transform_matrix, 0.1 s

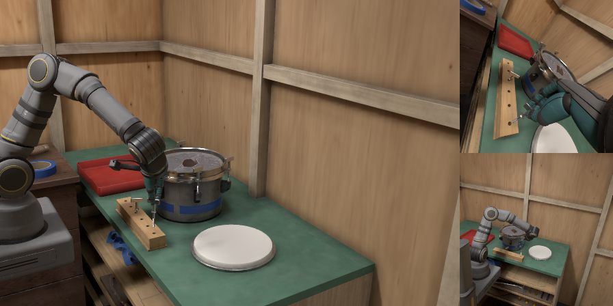R 362 -175 131, -3 11 -99, 67 74 6, 2, tips 13 31 104, 20 46 105, 6 44 105. Base. Camera -51 -1180 618, 51 80 -32, 85 -53 2
matrix: -0.745 0.666 -0.029 0.362 0.660 0.744 0.106 -0.175 0.092 0.060 -0.994 0.131; gripper: 0.002; thumb: 0.013 0.031 0.104; index: 0.020 0.046 0.105; middle: 0.006 0.044 0.105
base: 0.000 0.000 0.000

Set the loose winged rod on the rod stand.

matrix: -0.749 0.662 -0.033 0.361 0.657 0.748 0.095 -0.176 0.087 0.050 -0.995 0.125; gripper: 0.000; thumb: 0.012 0.041 0.100; index: 0.019 0.042 0.104; middle: 0.005 0.039 0.103
